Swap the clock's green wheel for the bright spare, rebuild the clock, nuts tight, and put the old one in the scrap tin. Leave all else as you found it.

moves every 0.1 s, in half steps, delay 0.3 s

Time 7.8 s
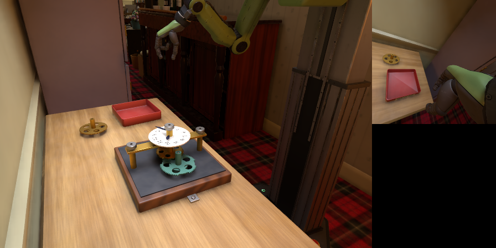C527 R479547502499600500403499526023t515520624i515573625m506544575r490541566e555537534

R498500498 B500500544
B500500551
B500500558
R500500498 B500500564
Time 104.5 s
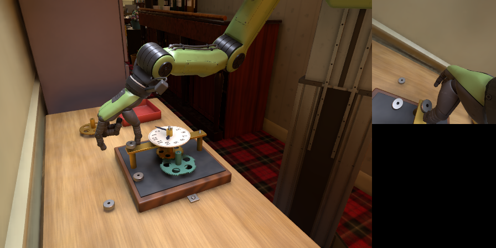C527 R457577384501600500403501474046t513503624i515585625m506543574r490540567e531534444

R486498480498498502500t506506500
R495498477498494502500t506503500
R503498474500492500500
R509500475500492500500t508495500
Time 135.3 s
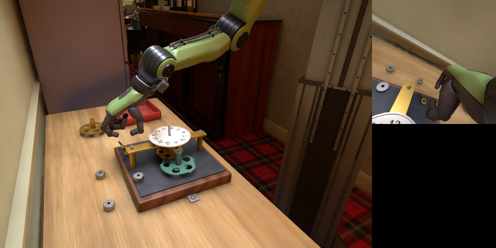C527 R457581398500600500402500479016t517525606i517569607m507544574r490541566e534519454

Ri505517502m499550526
Rt498488498i504508498m504536506
Rt498495498
Rm502508499
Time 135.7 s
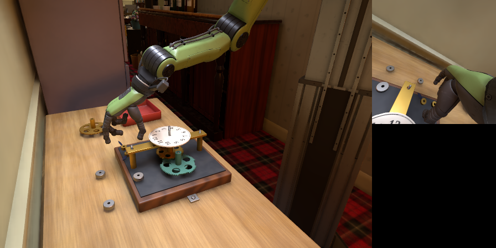C527 R457581398500600500402500479068t517501625i520598626m502570619r490541566e534519454

Rt499498500
hold
hold
hold
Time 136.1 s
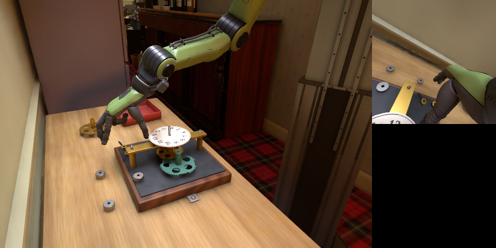C527 R457581398500600500402500479096t515488623i523602626m506605625r490541566e534519454

hold
R500490500
R500480500500502500500
R500470500500504500500
R500466500498506500500
R500468500500506500500
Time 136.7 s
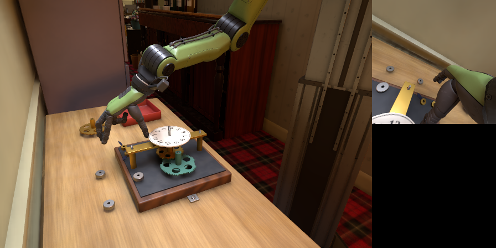C527 R457580398500600500402500479096t515488623i523601626m506607625r490541566e534519454

R500476500500504500500
hold
R500496500
hold
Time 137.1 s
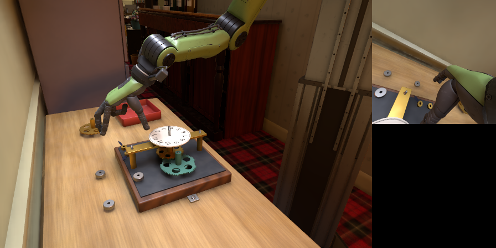C527 R457574398500600500402500483096t515488623i523601626m506607625r490541566e533519456

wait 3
B500500501
B500500510
B500500527
R501498496 B500500545
B500500557
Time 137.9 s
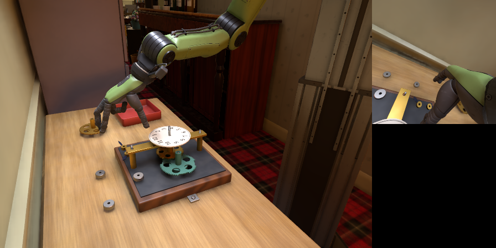C527 R457573398500600500401500483096t515488623i523601626m506607625r490541566e533519456

R501500494 B500500558
B500500549
R502500502 B500500531
hold
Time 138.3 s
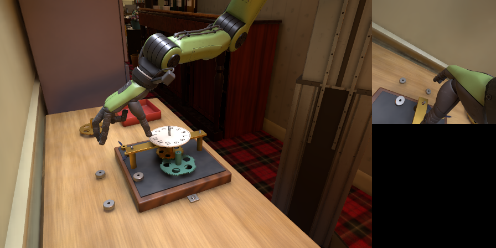C527 R462573381500600500404500472096t515488623i523601626m506607625r490541566e531519447

R499500506
hold
hold
hold
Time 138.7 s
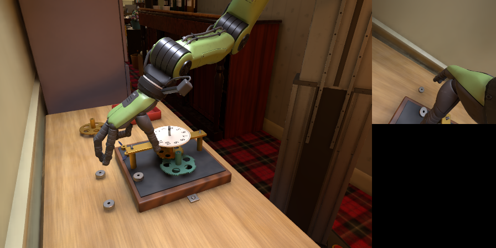C527 R468573365500600500407500463096t515488623i523601626m506607625r490541566e530519438

hold
hold
hold
hold
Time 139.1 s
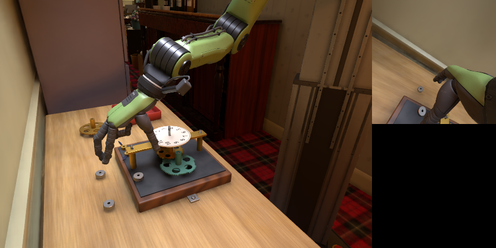C527 R468573366500600500407500463096t515488623i523601626m506607625r490541566e530519438

hold
hold
hold
hold
hold
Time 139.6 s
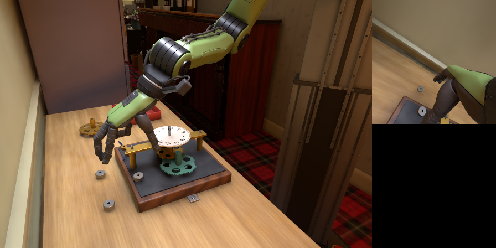C527 R468573366500600500407500463096t515488623i523602626m506607625r490541566e530519438

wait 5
R502492502501492504500t500509502i500499500m500496501
R503484504505484509500t500517502i500491500m500487501
R509478511508472513500t500516501m500488500
R512480516512464518500t500511500m500489500
R518482520517452524500t500509500i501493499m500489500
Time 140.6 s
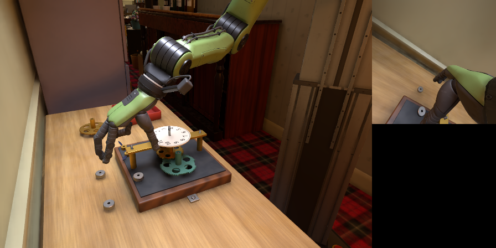C527 R468572366498600501408498460096t515492624i523599626m506605625r490541566e530519439

R519484523521446529500t500513500i501490500m500488500
R523486527522442531500t500513500i500489500m500488500
R523488527522442533500t500510500i500489500m500488500
R523490529522442535500t500509500i500489500m500488500
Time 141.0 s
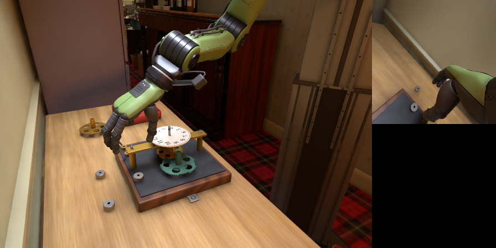C527 R470568370482598508424491435066t515508625i524589626m506589626r490541566e531519446

R523492529524442535500t500509500i500488500m500487500
R524492531523442537500t500509500i500487500m500487500
R522492531523444537500t500507500i500490500m500492500
R522494531523446537500t500504499i500496499m500497499
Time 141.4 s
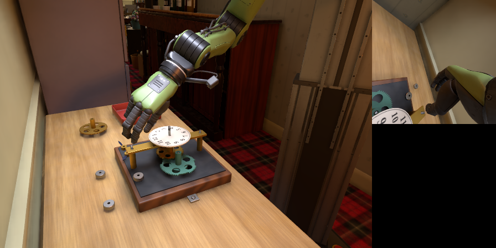C527 R473565376455589510460489409038t515521625i524575626m506574626r490541566e534518459

R520494531523446539500t500502500i500496500m500497500
R520494533523446539500t500502499i500497499m500498499
R518496535523446541500t501505499i499495499m500496499r500500499
R518496533523446541500t500501500i500499500m500499500r500500501
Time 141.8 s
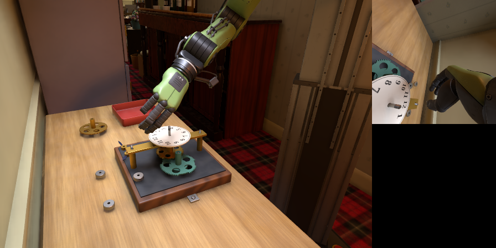C527 R477562382430572500500500400020t515529624i524564625m506564625r490541566e535514471

R516496534523446541500t500503500i500498500m500498500r500500499
R516496534521446541500t500500501i500501501m500500501r500500501
R514496534521446543500t500503500i500499500m500499500
R512496534521446543500t500500501i500501500m500501500
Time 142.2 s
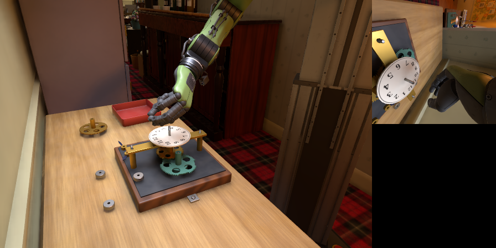C527 R480560388416550480535521409014t515532624i524561625m506561625r490541566e534507483

R510496534521448543500t500499500
R510496534519448543500t500499500
R510496534517446544500
R508498535515444544500
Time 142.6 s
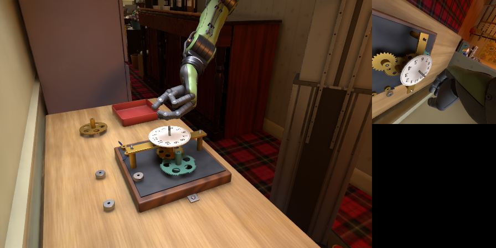C527 R483559394417529453555548432012t515533625i524561625m506561625r490541566e530497491

R507498537513446544500
R507500537508446545500
R509500539504448549500
R513504542499452552500
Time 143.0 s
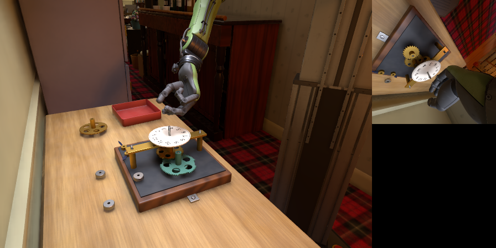C527 R485558400434512426557572461014t515533624i524561625m506561625r490541566e525487496

R514508546497456554500
R516516546497466556500
R517526544497476556500
R516542534500492550500
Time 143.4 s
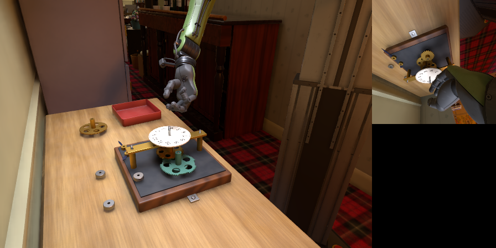C527 R488557408464496407539590481014t515533624i524561625m506561625r490541566e522481498

R513556522503506541500
R513560506505516527500
R513556492504520513500
R512550483503520504500
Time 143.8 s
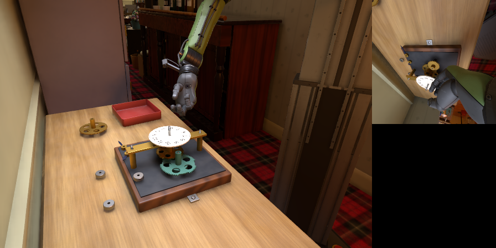C527 R492564416480484403506598483014t515533624i524561625m506561625r490541566e530487500

R510546481502520500500
R507534477500516498500
R501522474500512498500
R496510471500508500500
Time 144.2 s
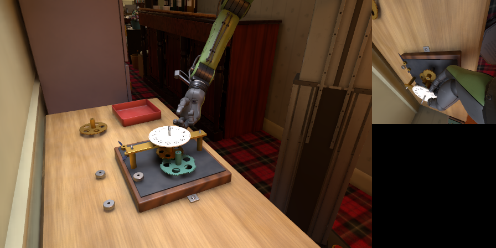C527 R494575415469484406495599485014t515533624i524561625m506561625r490541566e543500496

R493504475
R494500485500502500500
R499498494
hold
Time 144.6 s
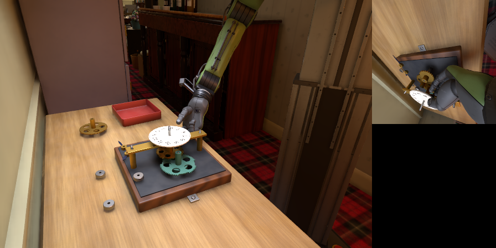C527 R494579409462484409494599485014t515533624i524561625m506561625r490541566e548507491

hold
R500500498t500504500i500497500m500496500
R502500496t500505500i500496500
R502500496500500500500t500505500i500496500m500495500
Rt500505500i500495500m500495500
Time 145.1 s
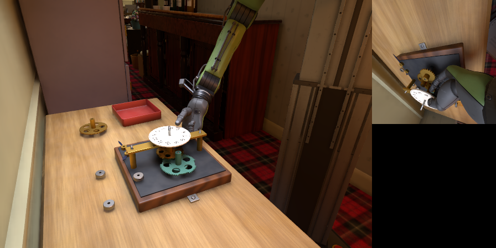C527 R493579408461484409494599485014t515533624i524561625m506561625r490541566e548507490

Rt500504500i500495500m500495500
Ri500495500m500495500
Rt500502500i500496500m500499500
Rt502521492i498491496m500491495r500500499
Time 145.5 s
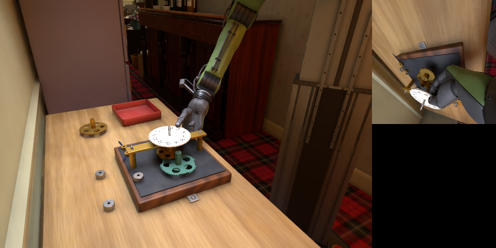C527 R494579408461484409494599485004t515538625i524557625m506556625r490541566e549508490

Rt505539478i495483491m499483489r500500497
Rt508549465i494477486m498477484
R500498500r500500497
R500492500t508548466i490478488m498476484r500500497e500490500
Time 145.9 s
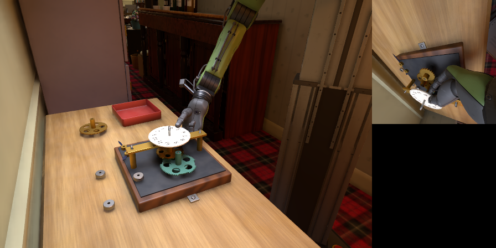C527 R494579408461484409494599485000t515539625i524553626m506553625r490541566e549508490

R500480500i493476487e500480500
R502472498500500500500t509546467i494475486r500500497e500472498
R502476498e500478498
Rr500501497
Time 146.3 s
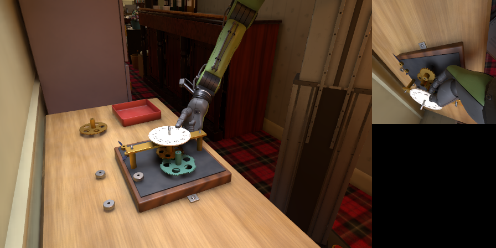C527 R493578408461484409494599486000t515542624i524553625m506553625r490541562e549507490

hold
hold
R500494500r500501498
R500482498e500482500
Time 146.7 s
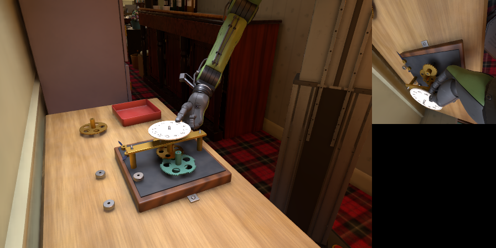C527 R494574408460485409494599486000t515542624i523553625m506553625r490541559e549503490

R500466498e500468498
R502460500e502460496
R502468500e502468498
hold
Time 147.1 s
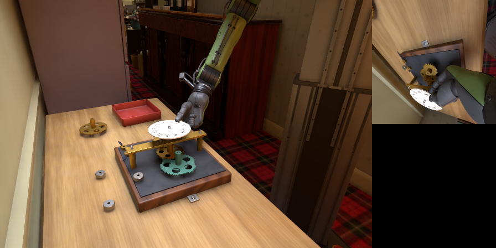C527 R493573408461485409494599486000t515542624i523553625m506553625r490542557e548502491

hold
hold
hold
hold
